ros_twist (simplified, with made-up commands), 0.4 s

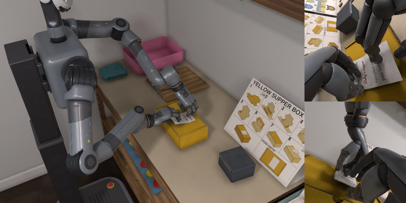R 453 -185 114, 65 10 -75, 76 -14 64, 21, tips 17 28 124, 25 66 125, 6 66 124, -14 65 121. L 542 -165 105, 17 17 -97, -31 94 12, 16, tips 17 -31 124, 25 -63 125, 6 -63 124, -14 -64 121. Base. Camera -108 -1217 1123, 32 73 -61, 89 -45 -6

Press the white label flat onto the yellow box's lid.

right_twist: {linear: {x: -0.036, y: -0.098, z: 0.049}, angular: {x: -0.05, y: -0.03, z: 0.12}}
right_gripper: {position: 0.048}
right_thumb: {thumb_x: 0.000, thumb_y: -0.040, thumb_z: 0.000}
right_index: {index_x: 0.003, index_y: 0.037, index_z: 0.000}
right_middle: {middle_x: 0.000, middle_y: 0.037, middle_z: 0.000}
right_ring: {ring_x: -0.003, ring_y: 0.038, ring_z: 0.000}
left_twist: {linear: {x: 0.001, y: 0.002, z: 0.023}, angular: {x: -0.01, y: -0.01, z: 0.00}}
left_gripper: {position: 0.029}
left_thumb: {thumb_x: 0.000, thumb_y: 0.000, thumb_z: 0.000}
left_index: {index_x: 0.000, index_y: -0.001, index_z: -0.003}
left_middle: {middle_x: 0.000, middle_y: 0.000, middle_z: 0.000}
left_ring: {ring_x: 0.000, ring_y: 0.000, ring_z: 0.000}
cmd_vel: {linear: {x: 0.000, y: 0.000}, angular: {z: 0.000}}
